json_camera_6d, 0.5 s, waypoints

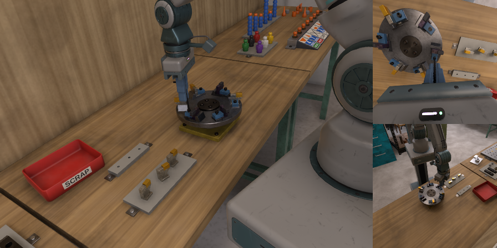R -7 -78 823, 11 84 54, -32 54 -78, 4. Base. Camera 525, -10 -83 -55
{"arm": {"position": [-0.007, -0.078, 0.823], "rotation": [0.940, 0.092, -0.329, -0.325, 0.542, -0.775], "gripper": 0.004}, "base": [0.000, 0.000, 0.000]}

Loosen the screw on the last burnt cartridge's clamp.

{"arm": {"position": [-0.005, -0.073, 0.814], "rotation": [0.633, -0.471, 0.614, 0.767, 0.276, -0.579], "gripper": 0.000}, "base": [0.000, 0.000, 0.001]}
